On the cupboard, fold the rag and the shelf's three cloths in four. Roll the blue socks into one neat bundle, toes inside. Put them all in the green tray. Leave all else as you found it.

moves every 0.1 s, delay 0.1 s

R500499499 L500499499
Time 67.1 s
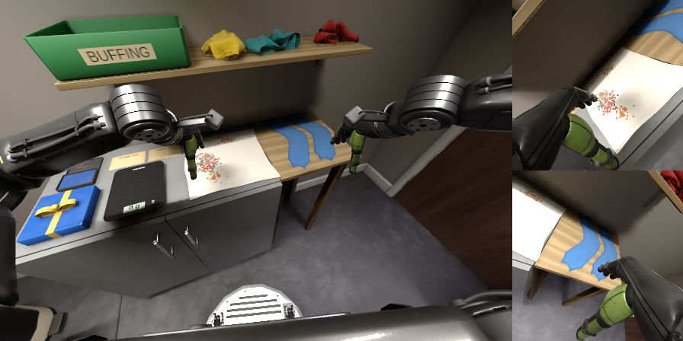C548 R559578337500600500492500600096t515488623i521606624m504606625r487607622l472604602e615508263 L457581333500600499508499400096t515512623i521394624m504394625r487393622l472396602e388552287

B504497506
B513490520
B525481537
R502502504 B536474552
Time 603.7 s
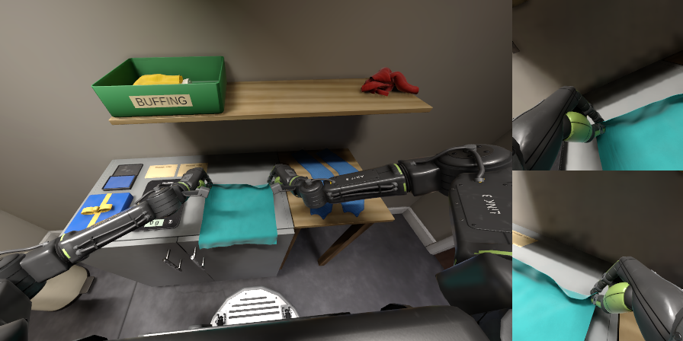C548 R514631356460588527492467594000t511541625i518551626m506545563r490543556l478542551e600560304 L454632351528590533507533406000t513460625i516448626m506455563r490457556l478458551e383593263

L500499502501499500500
R500499500
L500499499
hold
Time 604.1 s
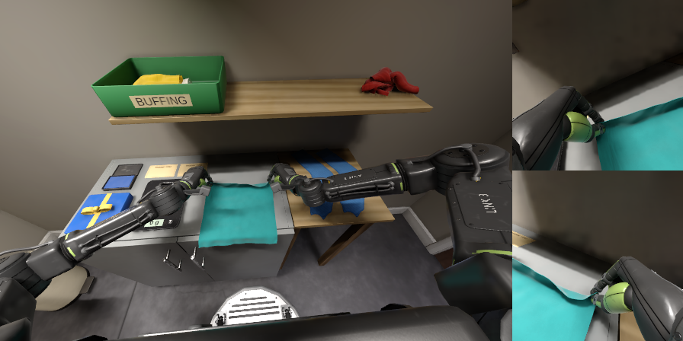C548 R514631358461587528492466594000t511541625i518551626m506545563r490543556l478542551e599560304 L454633353528590535508534406000t513460625i516448626m506455563r490457556l478458551e384593263

hold
hold
hold
hold
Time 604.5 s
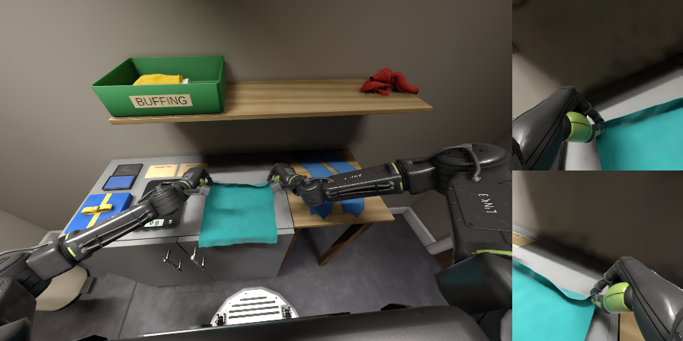C548 R514631358461587528492466594000t511541625i518551626m506545563r490543556l478542551e599560304 L454633353528589535508534406000t513460625i516448626m506455563r490457556l478458551e384593263

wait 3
R500497497501500501500 L500497497501500500500
R501494495502500501500 L500494495
R501491492502500500500 L500491492502500501500
R501489489503500500500 L501489489503501501500
R501487488504501501500 L501489487503501500500
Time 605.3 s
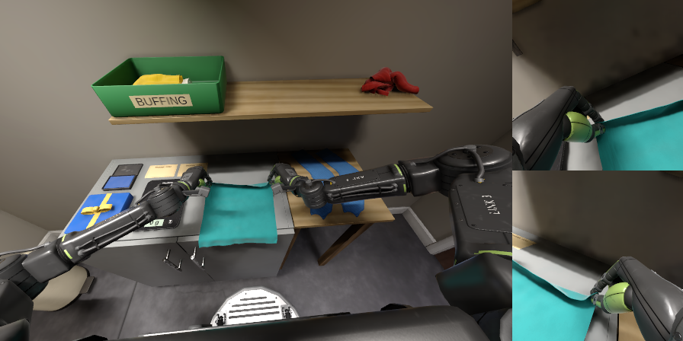C548 R514630356460587530492465593000t511541625i518551626m506545563r490543556l478542551e600560303 L454631352528589536508535407000t513460625i516448626m506455563r490457556l478458551e383593262

R501487486504501501500 L501488486504500500500
R501489485504500501500e504498497 L500489486504500500500
R501491486503500501500e504499497 L501491485504500500500
R501493486503500500500e504503496 L501493485504500500500
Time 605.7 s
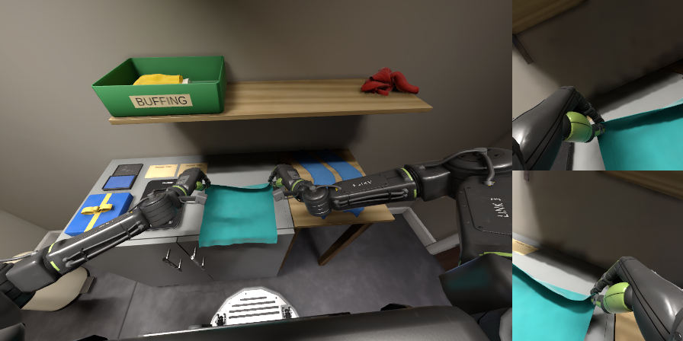C548 R514624350459584535493459591000t511541625i518551626m506545563r490543556l478542551e603560301 L454626346528587541507541409000t513460625i516448626m506455563r490457556l478458551e381592258

R501494484504500500500e503505496 L501495485503501500500
R501495483504500501500e502504497 L501495484504501500500
R501496483504500501500e504506496 L500496482504500500500
R501496482504500500500e503508496 L501497481504500501500
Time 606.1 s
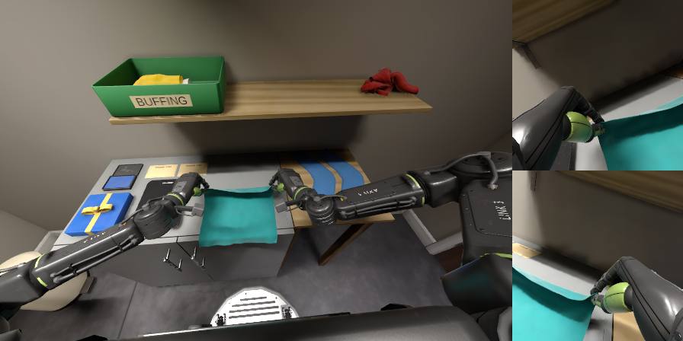C548 R515622345459582539494454589000t511541625i518551625m506545563r490543556l478542551e605561300 L454624340528585545506545411000t513460625i516448626m506455563r490457556l478458551e379592253

R501497481504500500500e502508497 L501497481504500501500e495498489
R501498480504500500500e502508497 L501498481504500500500
R501498480504500501500e501510496 L501498481504500500500
R501500479505501501500e500513497 L501501479505500500500
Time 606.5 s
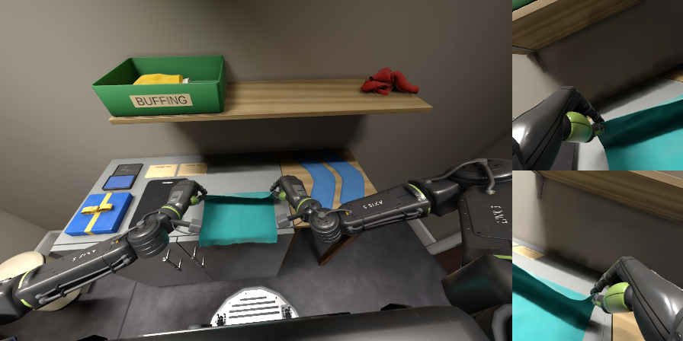C548 R515620336459579545494449586000t511541625i518551625m506545563r490543556l478542551e606565298 L454622332527582551506551414000t513460625i516448626m506455563r490457556l478458551e377591248

R501502478506501501500e502519494 L501503478506501500500
R501504477506500501500e502524490 L501505477506501501500
R502506477506500500500e501523490 L501506476506500501500
R502507477506500500500 L501507476506500500500
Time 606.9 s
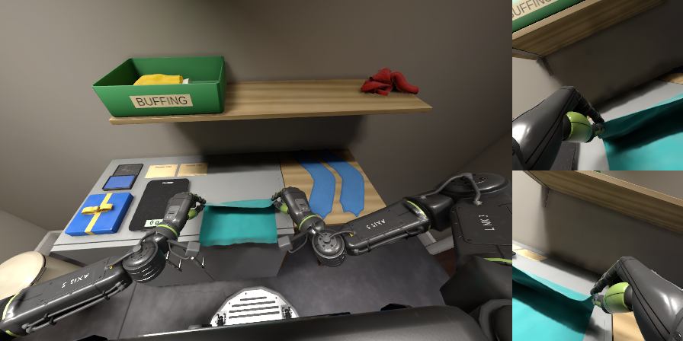C548 R516622327459575551495442581000t511541625i518551625m506545563r490543556l478542551e607573295 L455623323527577557505558419000t513460625i516448626m506455563r490457556l478458551e376592240

R501508477506500501500 L501508477506500500500
R501508478506500501500e500524487 L501509479505501500500
R501508480505500501500e500523486 L502510480505501500500
R502510482504501501500e500521486 L502510482505500501500
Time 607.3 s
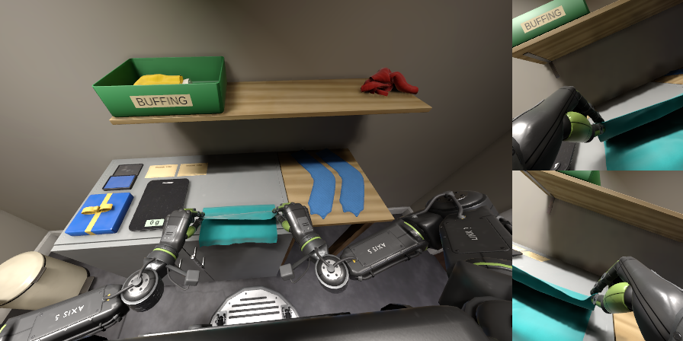C548 R516625318458570558495434575000t511541625i518551625m506545563r490543556l478542551e606583291 L455627313527572564505565424000t513460625i516448626m506455563r490457556l478458551e376593232

R501511483504500500500e500520485 L501511483504500501500
R501512484504500500500e498518487 L501512484504500500500
R501513484504500501500 L501514484504500500500
R501513486503500501500e498515488 L501514486503501500500
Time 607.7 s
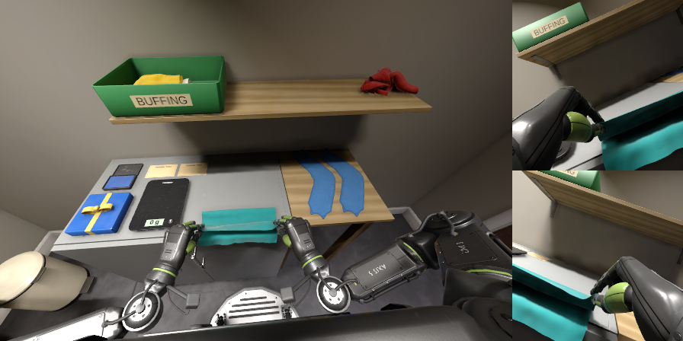C548 R517630310459566563496430571000t511541625i518551625m506545563r490543556l478542551e606591285 L455631306527568568504570429000t513460625i516448626m506455563r490457556l478458551e377594227

R501512488503500500500e500515485 L501512488502501500500
R501509491e499510489 L501509491502500500500
R500506494501500500500 L501506494
R500503498
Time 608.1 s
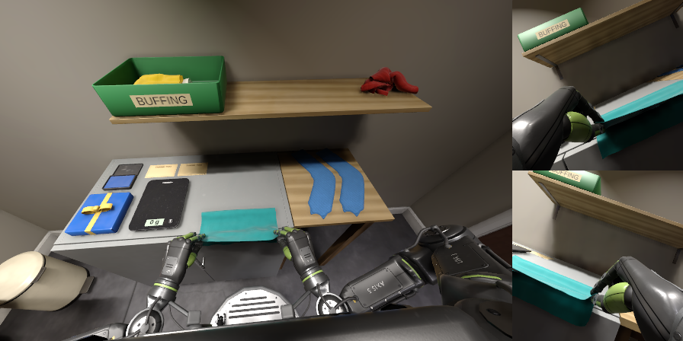C548 R517635305458563566496427568000t511541625i518551625m506545563r490543556l478542551e605597280 L456636301527565571503573431000t513460625i516448626m506455563r490457556l478458551e378595224

hold
hold
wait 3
R501500501 L499500501
hold
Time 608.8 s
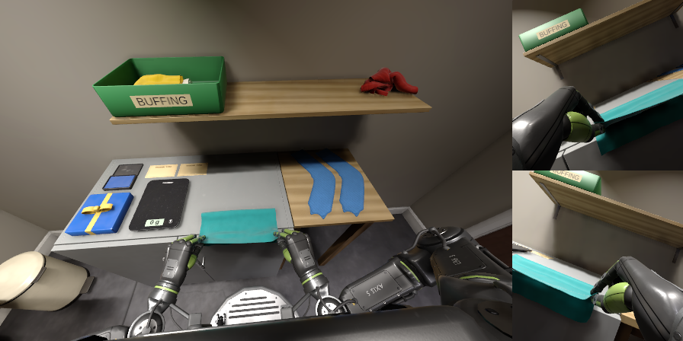C548 R517636304458563566496427568000t511541625i518551625m506545563r490543556l478542551e605598280 L456638300527565571504573432000t513460625i516448626m506455563r490457556l478458551e378596224

R500500501
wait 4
Rt505513496i501489496 Lt503486495
Rt505507498i500495498m500499504r500500503l500500502 Lt503492497i501506498m500501504r500501502l501501502
Rt505499499i499503499m500499509r500499504l501498504 Lt503500498i500498499m500500506r500502506l501502506
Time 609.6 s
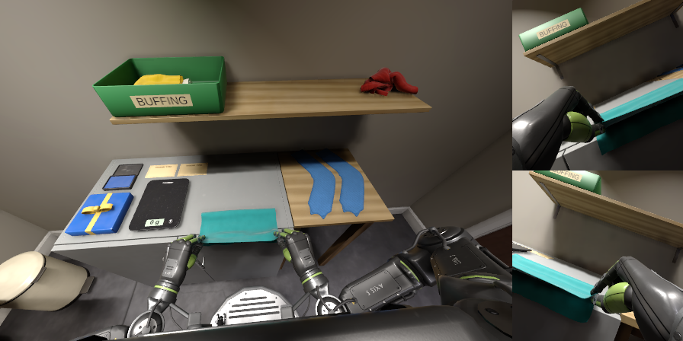C548 R517636305458563566496427568000t511541625i517550625m506545563r490543556l478542551e605598280 L455638300527565571504573432000t513460625i517448626m506455563r490457556l478458551e378596224

Rt505496500i499507500m500501508r500498508l501498505 Lt502503499i499494500m500502508
Rt505495500i499507500m500500506r500499504l500499504 Lt502504500m500501507
Rm500500502l500499502 Lt502503500i500495500m500500505r500500502l500500502
Rt500496500i499504500m500500502r500500502l500500502 Lt501504500i500496500r500500502l500500502
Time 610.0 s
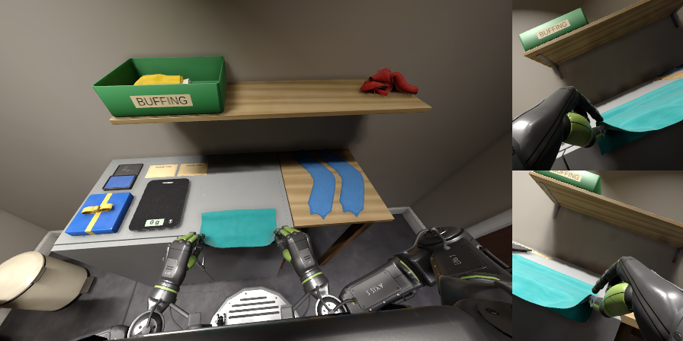C548 R517636305458563566496427568000t515537624i516557625m506544573r490541563l478540556e605598280 L455638300527565571504573432000t515463624i516443626m507457573r490459562l479461557e378596224

R500500500m500500501r500499503 L500500500t500503500r500500502
Rr500500502l500500502 Lr500500502l500500502
Rr500500501 L501500500
R501500499t500497500i500503500r500500501 L501500500t500503500i499497500r500501501
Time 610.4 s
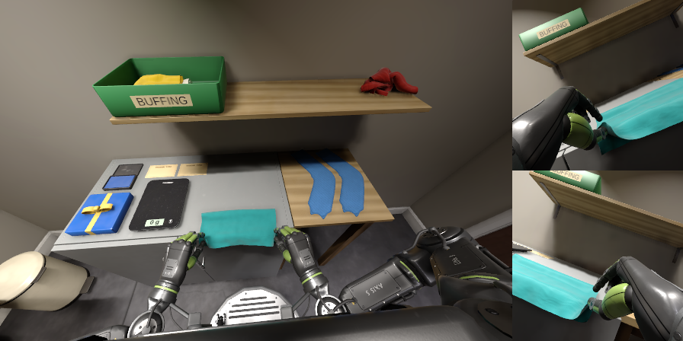C548 R517636305458563566496427568003t515534624i516560625m506544574r490540565l478540558e605598280 L455638300527565571504573432003t515466624i516440625m507456574r490459565l478461559e378596224

L500501500r500501501
R500501500t500494500i500506500l501499501 L500501499t500506500i499494500
R500501500t500496500
R501501498i499503500 L500500499t500503500i500497500
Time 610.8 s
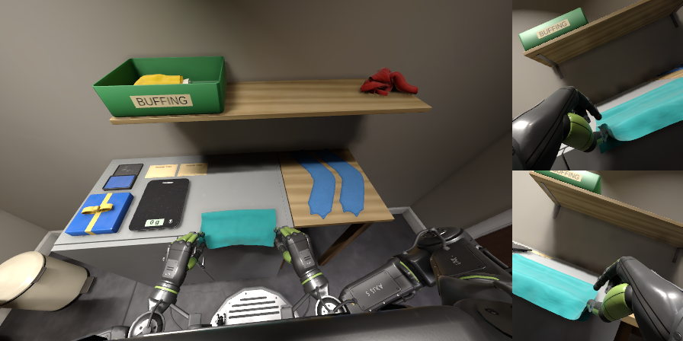C548 R517637304458563566496426568008t515530624i516563625m506544574r490540566l478539559e605598279 L455638300527565571504573432008t515470624i515437625m507456574r490460566l478461560e378596224

R502500497 L500500497
R503500496t500499500 L499500494i500499500
R505500494 L498500492
R506500492i500501500 L496501490t500501500
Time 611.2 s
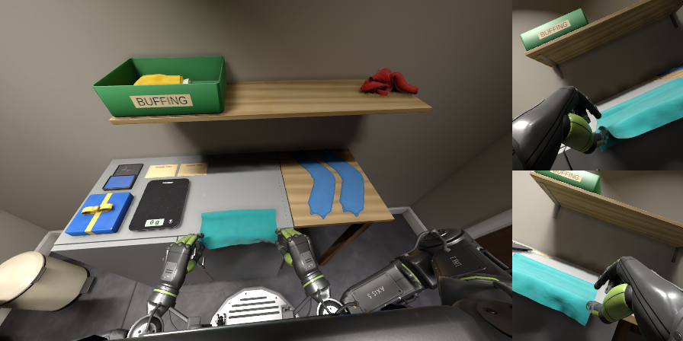C548 R518637303458563566496427568012t515527624i515566625m506544574r490540566l479539560e605598279 L455639298527565571504573432013t515473624i515434625m507456574r490460566l478461560e378596223

R506500491 L496500489
R506500490t500499500e506501490 L495500490
R505500490 L495500492
R503500491501500500500t500498500i500502500 L494498494t500502500i500498500
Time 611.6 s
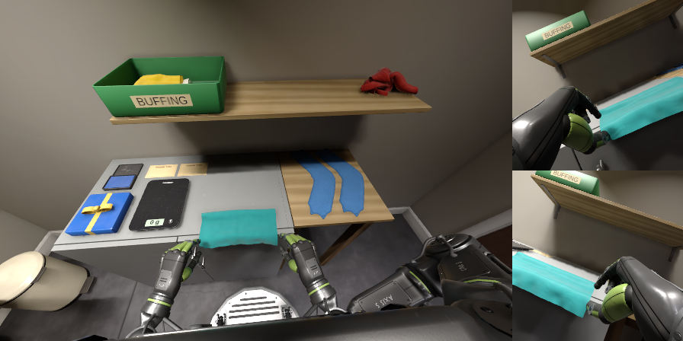C548 R520637298458563566496427568014t515527624i515567625m506544574r490540566l479539560e608598275 L453639293527565571504573432014t515473624i515433625m507456574r490460566l478461560e377593222

R501500490502499499500 L493494496498502501500
R499500490504498498500t500497500i500503500e501505491 L492489498496504502500t501503500i500497500
R497500490505498497500e500507489 L491484499494505502500
R497500490506498497500t501497500i500503500e499507491 L492482499493506502500t500503500i500497500
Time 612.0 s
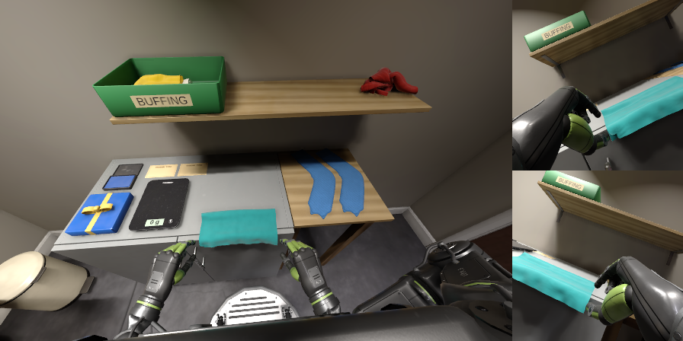C548 R521637294459561568493424564017t515524624i515569625m506544574r490540566l479539560e608600272 L450636291529568567499570429018t515476624i515431625m507456574r490460566l478461560e373586222

R497500492505498498500 L493485499494505502500
R498500495503498498500t500499500 L496489500496504501500
hold
hold
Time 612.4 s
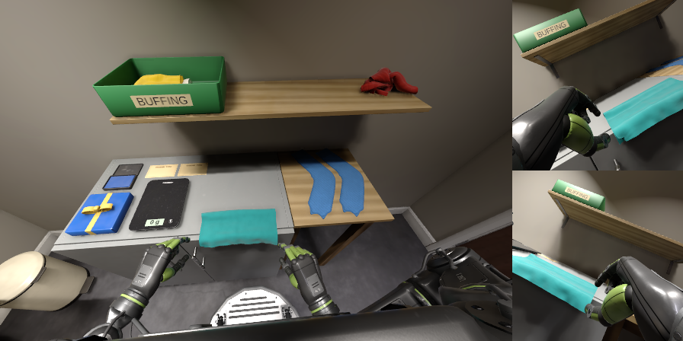C548 R519637291459558570489420559021t515522624i515571625m506544574r490540566l479539560e608602270 L448630291532574560493564424021t515478624i515428625m507456574r490460566l478461560e368573225

hold
R498500501501500500500t500499500i500501500 L500498501499501501500t500501500i500499500
R496501501502499500500i500502500 L500496503498503502500t500502500i500497500
R494503500503499500500 L500494507496505502500t500502500
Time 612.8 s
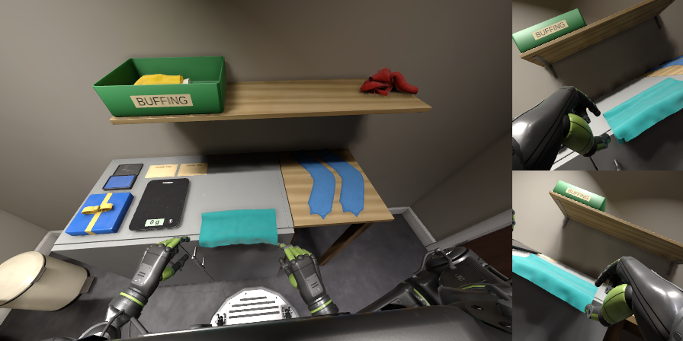C548 R519638291459557571488420558021t515522624i515572625m506544574r490540566l479539560e607602270 L448630291532575558491564423022t515479624i515428625m507456574r490460566l478461560e368572225

R491504500504498500500t500498500 L500492509494507503500t500503500i500497500
R487505501505498500500 L500489511493509504500
R486506501505498499500t500498500i500501500 L501488512493511504500t500503500i500498500
R484506501506497499500 L501489513492512505500
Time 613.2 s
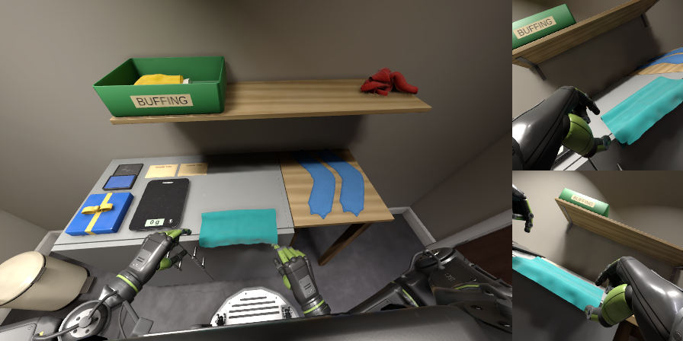C548 R514640291457553573487416553024t515520624i515574625m506544574r490540566l479539560e604606271 L448626295534581547479556420026t515482624i515424625m507456574r490460566l478461560e366564227

R484506501506497500500t500498500i500502500 L501488514492512506500t500502500i500498500
R485506501505498500500t500499500 L501488513493511505500
R487505501505498499500 L502489510494510505500t500501500
R488504501505498499500t500499500e488506506 L503491508496509505500t500502500i499498500
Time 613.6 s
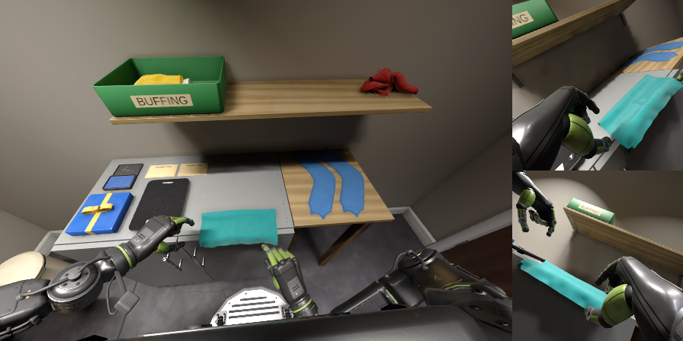C548 R507642292455547576484412544026t515518624i515575625m506544574r490540566l479539560e597610271 L448622299534588532460544420029t515484624i515422625m507456574r490460566l478461560e365556229

R490503501504498500500 L503493507497508503500
R492502501 L502495507498507503500i500499500
R492502501502499500500 L503495506498507503500t500502500i500499500
R492502501503499500500 L504495506498507504500
